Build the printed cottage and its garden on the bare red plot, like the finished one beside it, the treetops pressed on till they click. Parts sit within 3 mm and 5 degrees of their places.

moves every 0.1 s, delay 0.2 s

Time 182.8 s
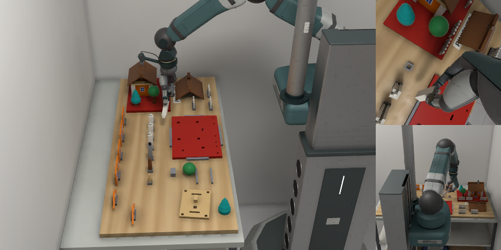C536 R480749631494580440525559577005t515532624i516559626m506544570e553641627

R511499496507535483500
R511499496509534483500
R510499495511533482500
R509499495513532482500
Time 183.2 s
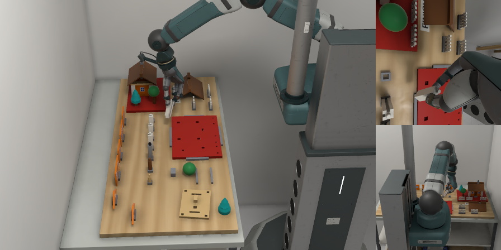C536 R484749630486586452571543556005t515532624i516559626m506544570e550645625

R509499495515531482500
R509501495517529483500
R508509496515523486500
R505517497511516490500
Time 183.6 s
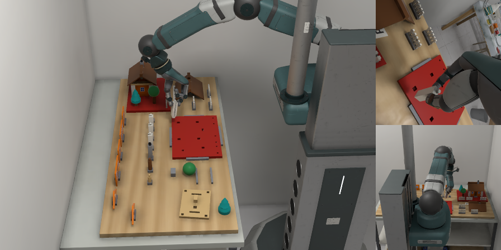C536 R488749629492597475596514523005t515532624i516559626m506544570e546653623

R503515499506508495500
hold
hold
hold
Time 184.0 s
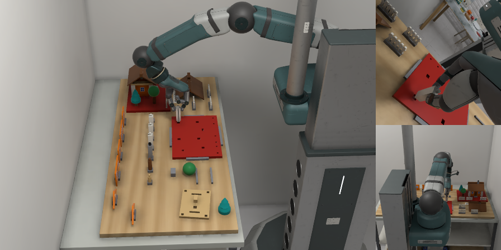C536 R491754629500599489600500505005t515532624i516559626m506544570e542663621

hold
hold
R500502500500500501500
R501504500501501502500
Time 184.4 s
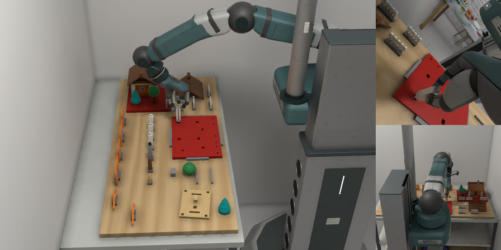C536 R491754629500599489600500505005t515532624i516559626m506544570e542663621

R501505500
R500505500
R500504500
hold
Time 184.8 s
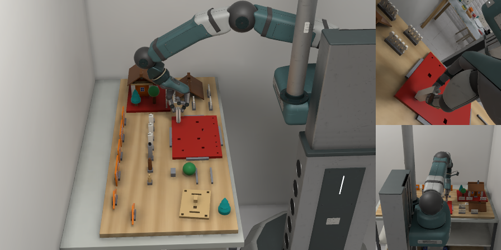C536 R491756629498599490600502504005t515532624i516559626m506544570e542663621

hold
hold
Rt501504499m500500499
hold
R500502501
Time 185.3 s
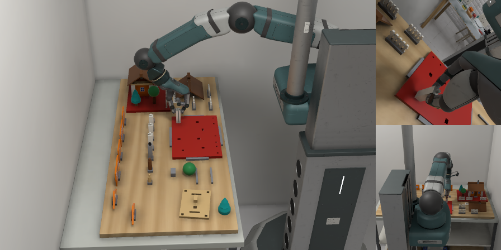C536 R491757629498599490600502504005t515532624i516559626m506544570e542664621

R500504502
R501504502
R501502501
hold
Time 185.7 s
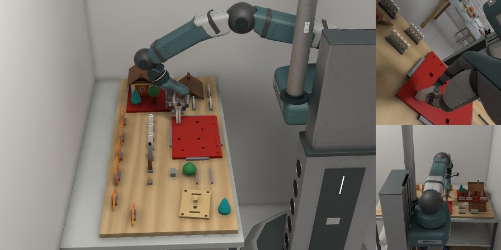C536 R491757629498599490600502504005t516532624i516559626m506544570e542664622

hold
R500500500t500501500i500499500
Rt500499500i500500501
R500499500t500498500i500502500
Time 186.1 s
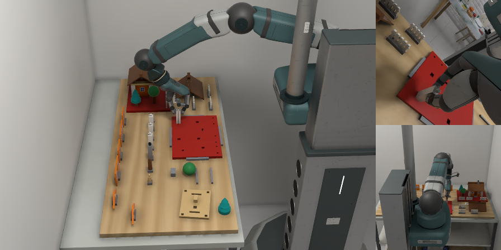C536 R491758629498599490600502504005t515532624i516560626m506544570e542664622

R500499500t500496500i500504499
R500498500t500494500i499508499m500500501
R501495500t500497500i499507500m500500502
R501481500
R500467500499499501500i500501500m500500502
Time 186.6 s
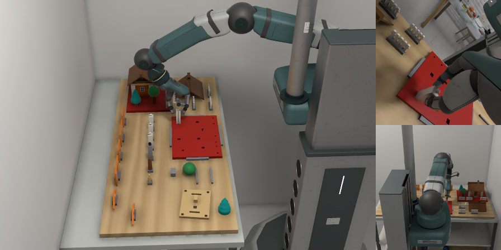C536 R491757629498599490600502504013t515527624i515565625m506544570e542664622

R497467496494491505500m500500502
R495479492489482510500
R493491490486475513500m500500502
R493497490486472515500
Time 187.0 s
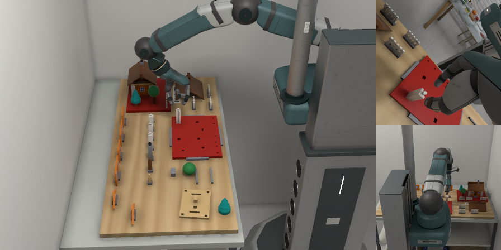C536 R490747629496599487600505508014t515527624i515568625m507544572e545656621

R493500489487471515500
R492500489489471515500
R492501488490470515500
R491501489491470514500
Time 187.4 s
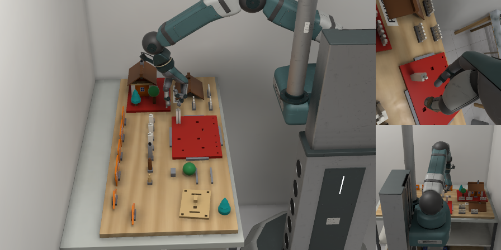C536 R486745623486592462584531544014t515527624i515568625m507544574e549646620

R491500489493469514500
R491500489494469514500
R491500488496469514500
R491500488497469514500
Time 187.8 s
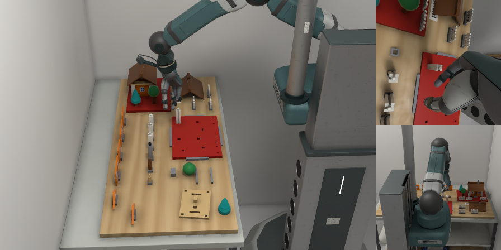C536 R483745618488583446550552569014t515527624i515568625m507544574e553640619

R491500487498468514500
R491500487500468514500
R490499487501468513500
R490500487502468513500
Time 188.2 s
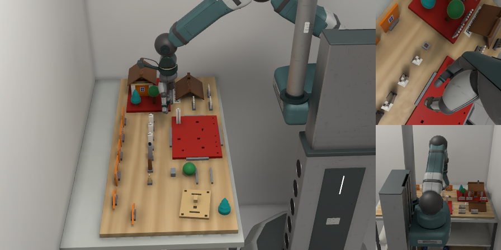C536 R479745612498580440505560580014t515527624i515568625m507544574e555636617

R490499486504468513500
R491499486505468513500
R492499486506469514500
R492499486507469514500
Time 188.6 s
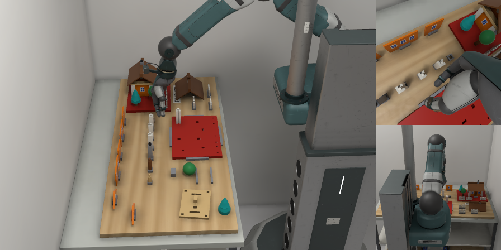C536 R475745607510583445459554573014t515527624i515568625m507544574e556634615

R492499485508469513500
R491499484509469513500
R492499484510470513500
R493499485511471514500
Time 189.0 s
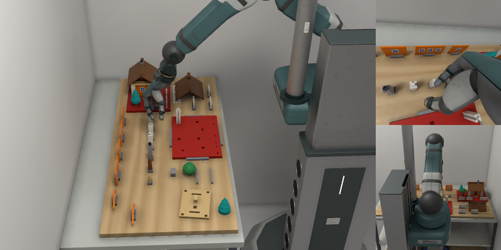C536 R472745602515590460422536551014t515527624i515568625m507544574e558633613

R493499484512471514500
R494501485513472514500
R495512486512476512500
R496524489510481510500
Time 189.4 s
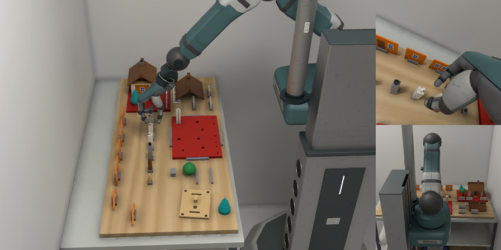C536 R469745597509598482402513518014t515527624i515568625m507544574e558632609

R498531493506489506500
R499530497
R500519499
hold
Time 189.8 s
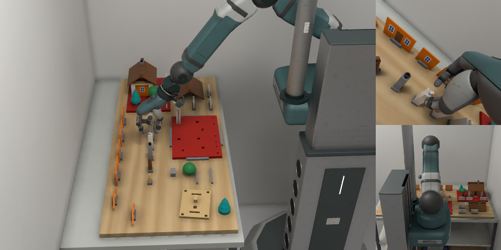C536 R467755593501600495400500496014t515527624i515568625m507544574e555636607

R501500500
hold
Rt500505500i500495500
hold
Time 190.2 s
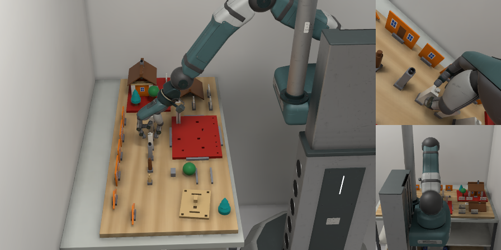C536 R467758593500600495400500496014t515527624i515568625m507544574e553639606

Rt500505500i500495500
Rt500504500i501494500
Rt500504500i501495500
Rt500504500i501494500
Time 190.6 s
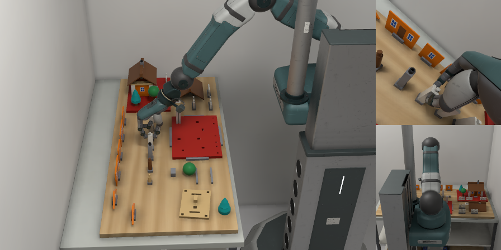C536 R467758593500600495400500496006t515532624i515563626m507544574e553639606

Rt500503499i500497499m500500499
Rm500500497
R500499500
R500490500m500500497
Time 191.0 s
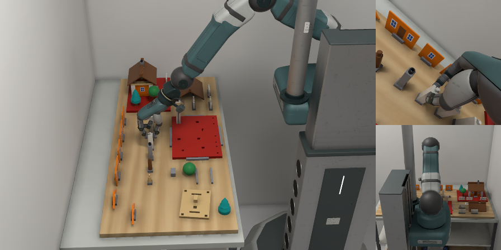C536 R467758593500600495400500497004t515532625i516560626m507544574e553639606

R503480501
R521477505501500500500
R541482511
R556490515501500500500
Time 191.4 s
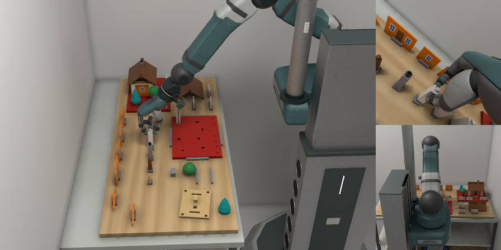C536 R468753594500600495400500497005t515533624i515560626m507544570e555637607

R562496517502500500500
R564500517
R561502517502501499500
R548510513
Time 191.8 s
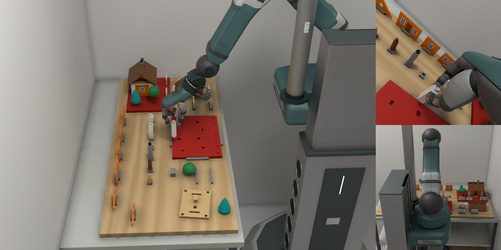C536 R490749600500600497400499496005t515533624i515560626m507544570e565624609

R533517509
R516515505
hold
hold
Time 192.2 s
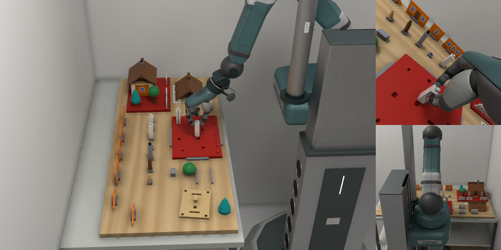C536 R508753604500600498400500497005t515533624i515560626m507544570e571619611

hold
R501502500501499500500
R502504500501499501500
R502505500
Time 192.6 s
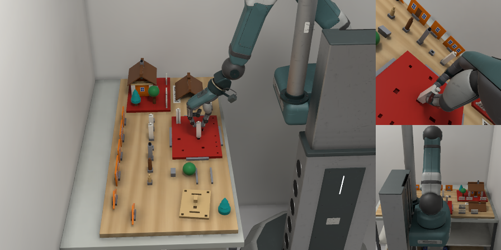C536 R508754604500600499400500497005t515533624i515560626m507544570e570620611

R500505500500500501500
hold
R500502500
hold
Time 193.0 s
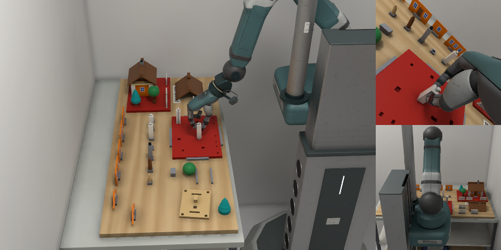C536 R509756604499600499400499496004t515533624i515560626m507544570e569621611

hold
R500498500
R500496500
R500496500
hold
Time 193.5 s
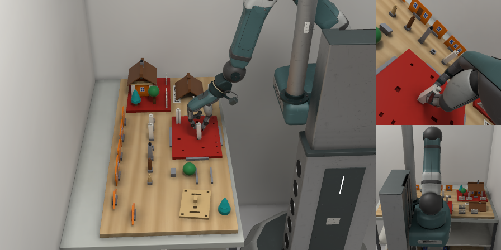C536 R509756604499600499400499496004t515533624i515560626m507544570e569621611

hold
hold
R501501501500500502500
R501502502500500503500
R501504502500500503500
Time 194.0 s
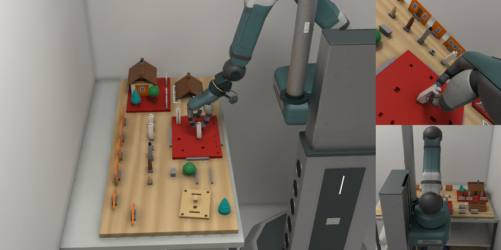C536 R509755604499600499400499496004t515533624i515560626m507544570e569621611

R500505501
hold
hold
hold
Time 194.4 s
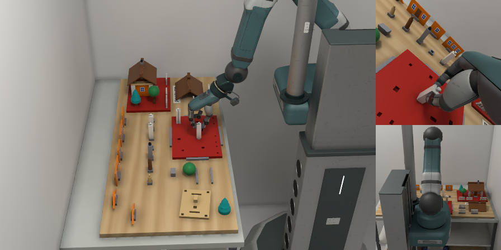C536 R509757605496600499400496496004t515533624i515560626m507544570e568622611

R500502500
R500505500
hold
hold
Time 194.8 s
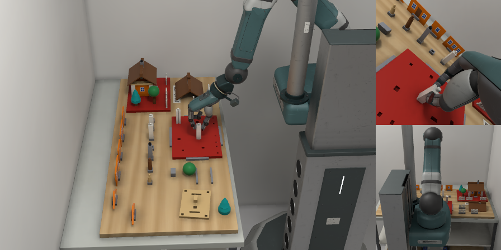C536 R509757605496600499400496496004t515533624i515560626m507544570e567622611

hold
hold
Rm500500499
R500499500t500501500i500499500
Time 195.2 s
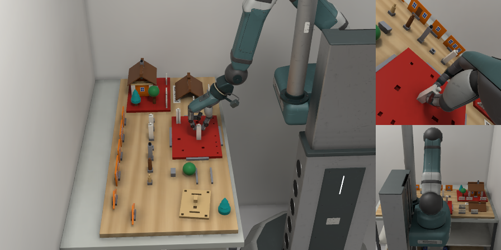C536 R509758605496600499400496496004t515533624i516560626m507544570e567623611

Rt500499500i500501500m500500501
R500499500t500497500i500503500m500500501
R500498500t500495500i500505500
R500495500t500494500i500507500m500500502
R501481500t500496500i500505500
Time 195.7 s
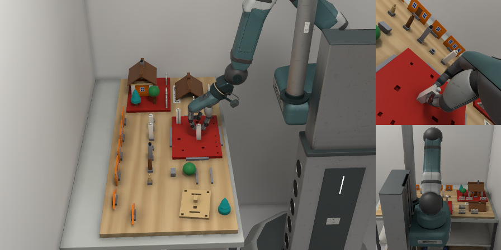C536 R509758605496600499400496496007t515531624i516561626m507544571e567623611

R497467500
R480467501500500499500m499500502
R459478502i499500500
R444491502501500498500
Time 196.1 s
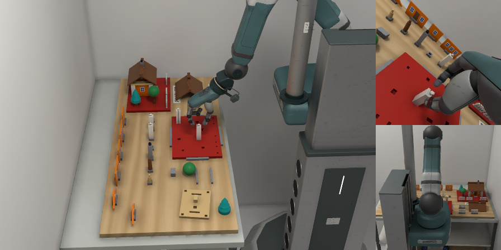C536 R508751605496600499400495496015t515526624i516568626m507544572e572618611

R439497503501500498500
R438499503501500498500
R440502503
R450514502501500500500
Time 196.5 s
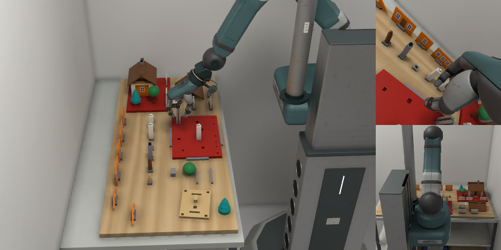C536 R488745606498600500400498496015t515526624i515568626m506544574e569621612

R464527502501500500500
R482532502
R494528501
R500517500500500501500
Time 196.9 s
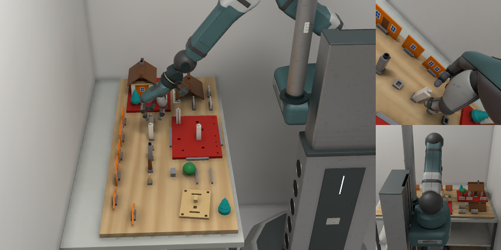C536 R469748607500600501400500496015t515526624i515568626m506544574e557633612

hold
hold
hold
hold
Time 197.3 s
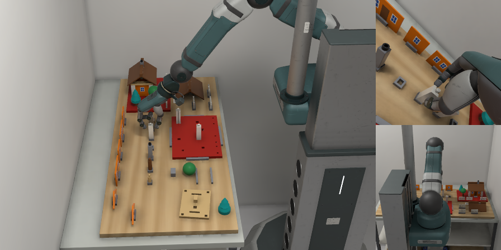C536 R466758607500600501400500496015t515526624i515568626m506544574e553639612

Rt500505500i500494500
hold
Rt500505500i501493500
Rt500504500i501493500
Rt500504500i501493500m500499500
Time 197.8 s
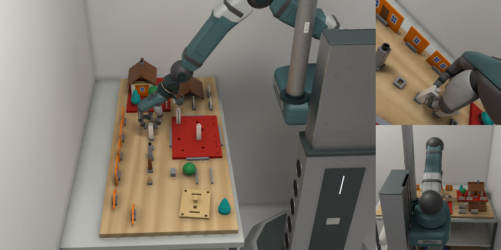C536 R466758607500600501400500496010t515529624i515564626m506544574e553639612

Rt500500499i500497499
Rt500504499i500496498m500500499
Rm500500497
R500498500t501506499i501496499
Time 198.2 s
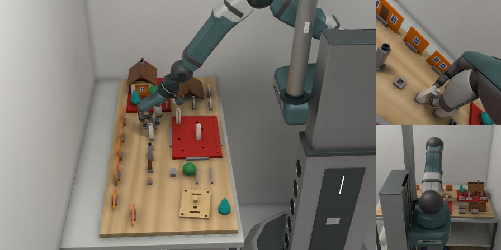C536 R466758607500600501400500496005t515531625i516559626m506543574e553639612

R500490500m500500497
R502481500501499500500
R509482496506491501500
R516488492511483503500
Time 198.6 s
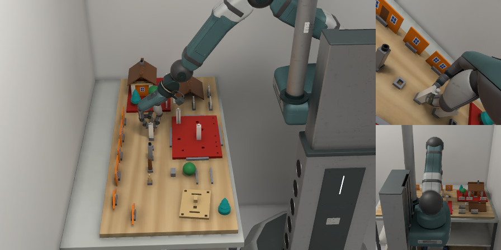C536 R466756607500600501400500496005t515532625i516559626m506544571e554638612

R521496489515478504500
R521501489515478503500
R518512491513481503500
R513521494509486502500
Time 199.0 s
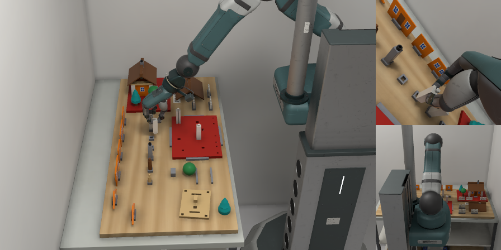C536 R471751605495599514403498476005t515532625i516559626m506544570e558632611

R508518496505493501500
hold
hold
hold
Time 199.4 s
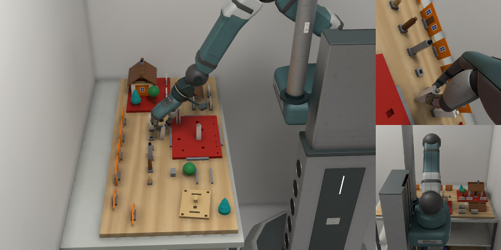C536 R477756603488596526409500458005t515532625i516559626m506544570e558633608

R500501500501498500500
R500502500502497501500
R499503500499501500500
R499503501496506499500
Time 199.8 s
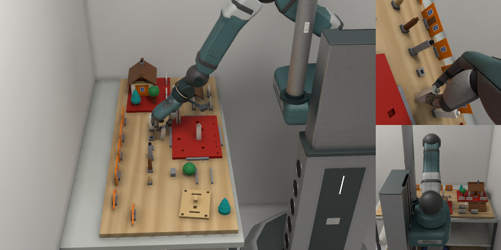C536 R477757603487596527410500456005t515532625i516559626m506544570e557633608

R498502501492511497500
R498500501490514496500
R498500502489515496500
R498501502489515497500
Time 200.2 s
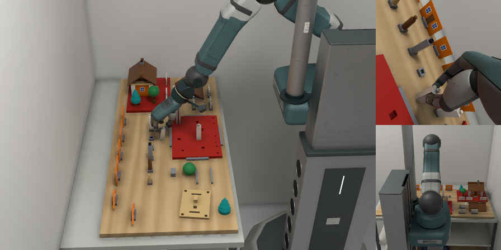C536 R476758603490597523407500462005t515532625i516559626m506544570e557634609

R497501502489516498500
R498500502489516498500
R498500503489516499500
R499501503489515500500
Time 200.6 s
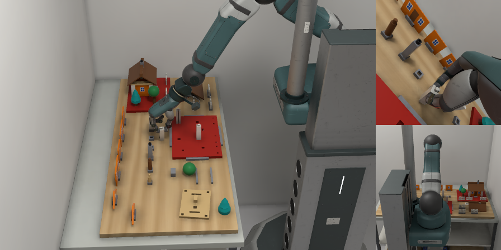C536 R476758603498600508401500483004t515532624i516559626m506544570e556635610

R499501503489515500500
R499501503489515500500
R499501503489516501500
R500501503489515502500
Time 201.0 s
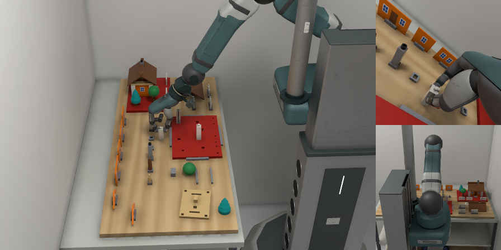C536 R475758603499600493400500505004t516532624i516559626m506544570e556635611

R500501503489515503500
R501502503488515504500
R501502503488515504500
R501502503488514505500
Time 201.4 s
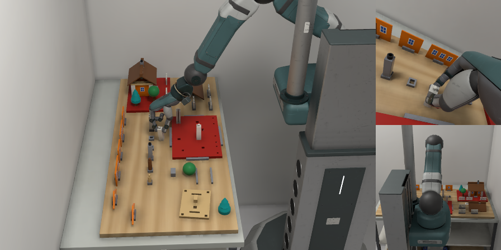C536 R475759603494597478404500527004t516532625i516559626m506544570e556635612

R501502503488514506500
R501502503488513506500
R502502502488513507500
R502502502488512508500
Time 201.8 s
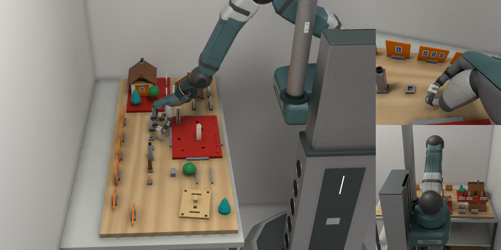C536 R475759604483592466410500544004t516532625i516559626m506544570e555636613

R502502502487512509500
R501502502488511510500
R501499501491507508500
R501495501495504505500
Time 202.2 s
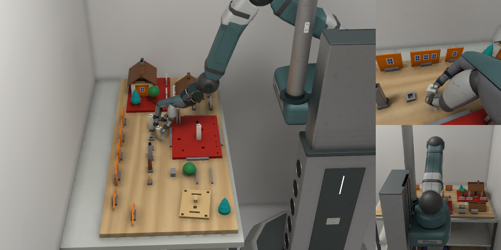C536 R475759605465581454421500561005t516532625i516559626m506544570e554638614

R500494500497502502500
R500497500
hold
hold
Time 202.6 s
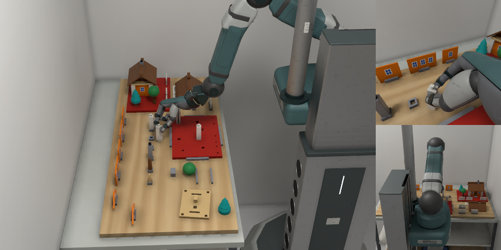C536 R475758605455574450426500567005t516532625i516559626m506544570e553639614

R502488516500503501500
R505478532500507502500
R507481547499510503500
R507493554499511504500
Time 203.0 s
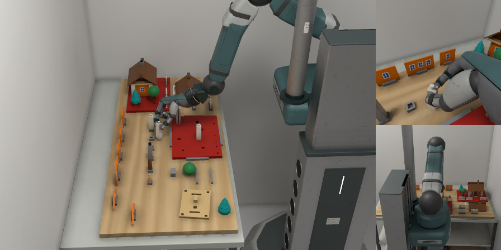C536 R475755609453573451428500569005t516532625i516559626m506544570e554638615

R507500558499512504500
R507501560500513504500
R508500560500512504500
R508500556500512504500
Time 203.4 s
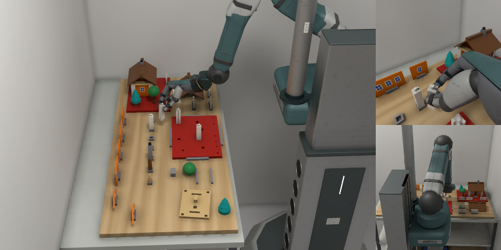C536 R477751630442570458440497580005t516532625i516559626m506544570e557635624

R506501538500508503500
hold
hold
R500499501
